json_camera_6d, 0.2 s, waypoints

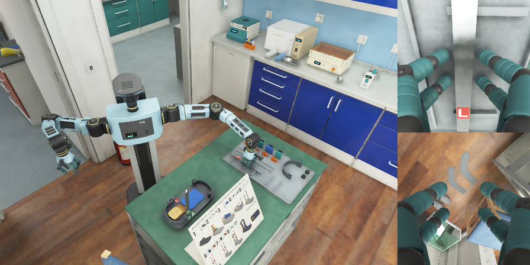R -724 210 1477, 1 74 67, 100 -2 1, 37, tips 19 -27 132, 19 27 131, -19 27 131, -19 -27 131. L 325 205 1700, 1 74 67, -70 49 -53, 32, tips 18 24 131, 19 -25 131, -19 -24 131, -19 24 131. Base. Camera 1314, -1 -74 -67
{"right": {"position": [-0.724, 0.210, 1.477], "rotation": [-0.024, -0.668, 0.744, 1.000, -0.021, 0.013], "gripper": 0.037, "thumb": [0.019, -0.027, 0.132], "index": [0.019, 0.027, 0.131], "middle": [-0.019, 0.027, 0.131], "ring": [-0.019, -0.027, 0.131]}, "left": {"position": [0.325, 0.205, 1.700], "rotation": [0.719, 0.463, -0.519, -0.695, 0.485, -0.530], "gripper": 0.032, "thumb": [0.018, 0.024, 0.131], "index": [0.019, -0.025, 0.131], "middle": [-0.019, -0.024, 0.131], "ring": [-0.019, 0.024, 0.131]}, "base": [0.000, 0.000, 0.000]}

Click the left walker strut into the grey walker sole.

{"right": {"position": [-0.724, 0.210, 1.477], "rotation": [-0.024, -0.668, 0.744, 1.000, -0.022, 0.013], "gripper": 0.037, "thumb": [0.019, -0.027, 0.132], "index": [0.019, 0.027, 0.131], "middle": [-0.019, 0.027, 0.131], "ring": [-0.019, -0.027, 0.131]}, "left": {"position": [0.325, 0.205, 1.700], "rotation": [0.719, 0.462, -0.519, -0.695, 0.485, -0.530], "gripper": 0.022, "thumb": [0.018, 0.018, 0.131], "index": [0.019, -0.020, 0.131], "middle": [-0.019, -0.019, 0.131], "ring": [-0.019, 0.019, 0.131]}, "base": [0.000, 0.000, 0.000]}
